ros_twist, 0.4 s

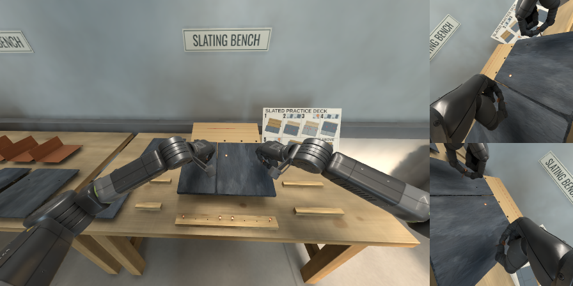R 581 -165 939, 36 -3 -93, 79 54 28, 0, tips 18 37 106, 19 51 108, 7 43 68, -10 41 61, -22 40 55. L 579 62 940, 36 2 -93, -80 52 -29, 0, tips 18 -37 106, 20 -51 108, 7 -44 68, -10 -41 61, -22 -40 55. Base. Head 3 28. Camera 139 4 1330, 83 5 -56, 5 -100 -1

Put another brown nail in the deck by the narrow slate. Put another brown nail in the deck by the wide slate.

right_twist: {linear: {x: 0.146, y: -0.011, z: 0.001}, angular: {x: 0.00, y: -0.09, z: 0.00}}
right_gripper: {position: 0.000}
right_thumb: {thumb_x: 0.000, thumb_y: 0.000, thumb_z: 0.000}
right_index: {index_x: 0.000, index_y: 0.000, index_z: 0.000}
right_middle: {middle_x: 0.000, middle_y: 0.000, middle_z: 0.000}
right_ring: {ring_x: 0.000, ring_y: 0.000, ring_z: 0.000}
right_little: {little_x: 0.000, little_y: 0.000, little_z: 0.000}
left_twist: {linear: {x: 0.146, y: 0.006, z: 0.001}, angular: {x: -0.01, y: -0.09, z: 0.00}}
left_gripper: {position: 0.000}
left_thumb: {thumb_x: 0.000, thumb_y: 0.000, thumb_z: 0.000}
left_index: {index_x: 0.000, index_y: 0.000, index_z: 0.000}
left_middle: {middle_x: 0.000, middle_y: 0.000, middle_z: 0.000}
left_ring: {ring_x: 0.000, ring_y: 0.000, ring_z: 0.000}
left_little: {little_x: 0.000, little_y: 0.000, little_z: 0.000}
cmd_vel: {linear: {x: 0.000, y: 0.000}, angular: {z: 0.000}}
head: {pan: 0.00, tilt: 0.00}
